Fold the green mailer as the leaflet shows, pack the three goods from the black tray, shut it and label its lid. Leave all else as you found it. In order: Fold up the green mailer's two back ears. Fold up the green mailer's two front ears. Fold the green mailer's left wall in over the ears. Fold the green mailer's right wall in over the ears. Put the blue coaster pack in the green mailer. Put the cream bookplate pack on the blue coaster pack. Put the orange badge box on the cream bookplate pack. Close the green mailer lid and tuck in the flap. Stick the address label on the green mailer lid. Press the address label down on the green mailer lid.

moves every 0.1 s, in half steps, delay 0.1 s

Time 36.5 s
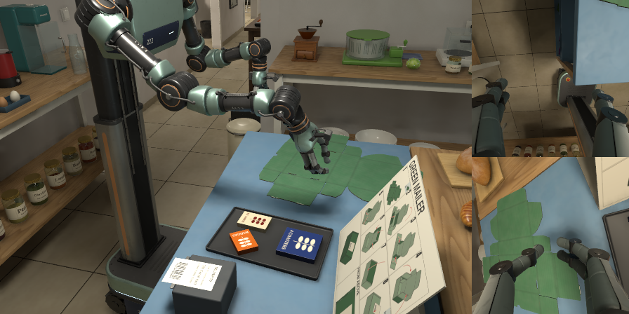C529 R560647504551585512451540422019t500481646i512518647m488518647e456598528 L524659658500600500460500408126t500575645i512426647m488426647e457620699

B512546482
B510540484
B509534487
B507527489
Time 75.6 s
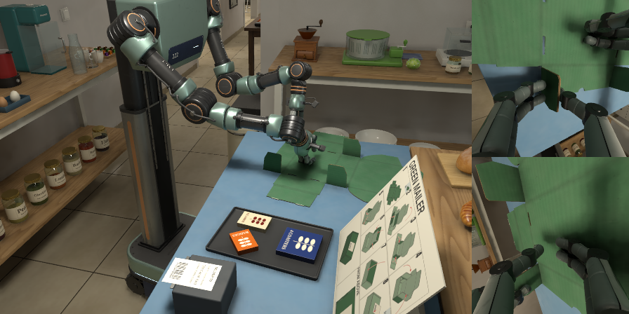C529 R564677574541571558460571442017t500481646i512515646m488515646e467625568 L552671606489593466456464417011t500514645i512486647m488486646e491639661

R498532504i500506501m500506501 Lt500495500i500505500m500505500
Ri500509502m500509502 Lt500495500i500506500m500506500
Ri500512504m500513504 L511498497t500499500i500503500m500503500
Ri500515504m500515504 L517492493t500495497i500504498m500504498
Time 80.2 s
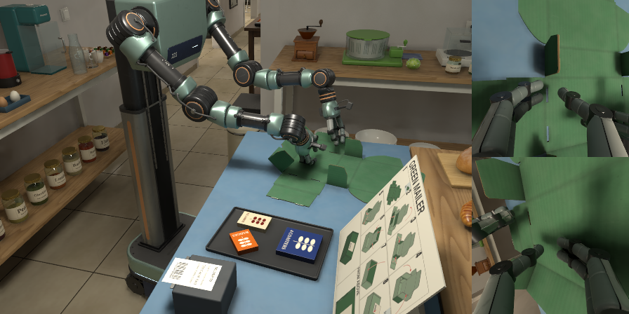C529 R566677574541571556460570441020t500481646i512518647m488518647e468624567 L590671587522590461448477418022t500520646i512481647m488481647e510625651

L571502460492504485500t500497499i500502499m500503499
L553502471t500492497i500506498m500507498
L529500484t500498499i500501499m500502499
L510500494t500493498i500505499m500505499
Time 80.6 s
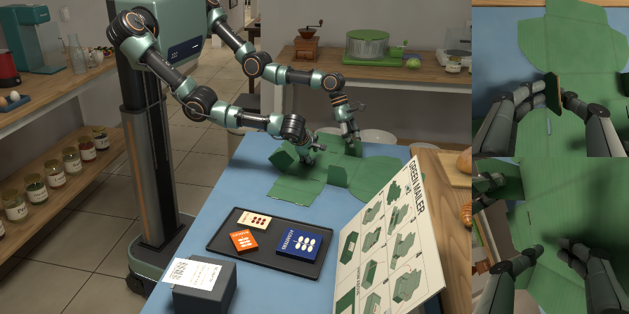C529 R566677574541572556460570441020t500481646i512518647m488518647e468624567 L603671580529586457444479420012t500515644i512485646m488486646e519615648

Lt500501502i500500501m500499501
Ri500516503 Lt500499500i500501500m500501500
Lt500501502i500500501m500501501
Lt500497501i500503501m500504501
hold
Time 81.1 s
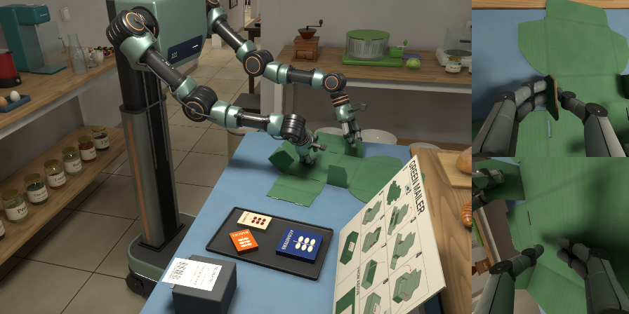C529 R566677574541572556460570441020t500481646i512518647m488518647e468624567 L604671580529586457444479420009t500513645i512486646m488488646e521614647

Lt500496500i500504500m500505500
Lt500495500i500505500m500506500
Lt500495500i500505500
Lt500500499i500505500m500501499
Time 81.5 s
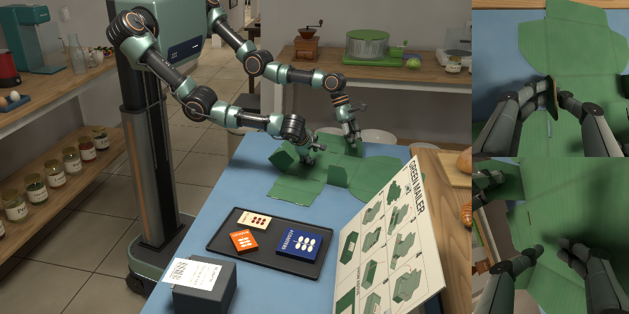C529 R566677574541571556460570441020t500481646i512518647m488518647e468624567 L604671580529586457444479420002t500510646i512490647m488491647e521614647

Lt500496498i500502499m500504498
Lt500490495i500506497m500509496
L499500497t500483492i500509495m500513494
L495496502t500482492i500511495m500514494
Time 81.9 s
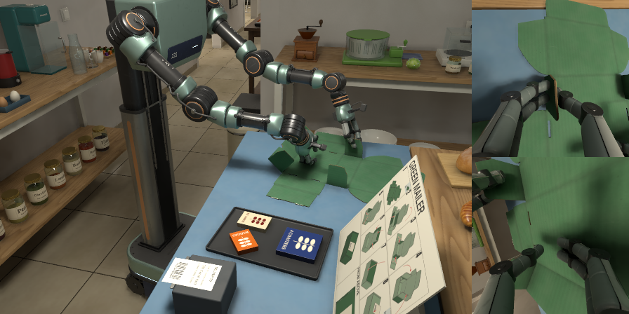C529 R566677574541571556460570441020t500481646i512518647m488518647e468624567 L604671580529586457444479420000t500509646i512492647m488492647e521614647

L487492504t500484492i500511495
L480490508
Ri500515503 L474490511m500515493
L470492514
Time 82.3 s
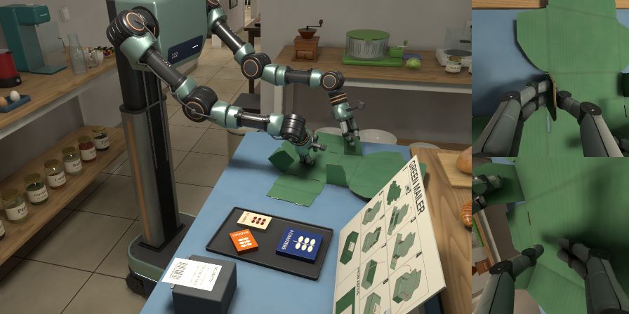C529 R566677574541572556460570441019t500481646i512518647m488517647e468624568 L602670581529585457444479420000t500508645i512493646m488492647e518618648

L465496515
Ri500515502 L461502518
L459506519
Rm500523503 L461514518
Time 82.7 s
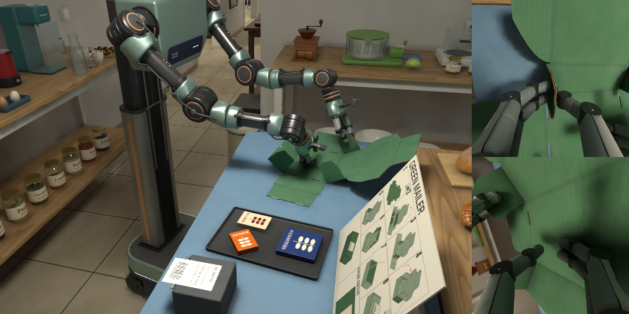C529 R566677574541572556460570441019t500481646i512518647m488517647e468624568 L596668584530585457444479420000t500508646i512493645m488492647e511625651

L464520517
L464526517
L465532515i500508497
L471534512
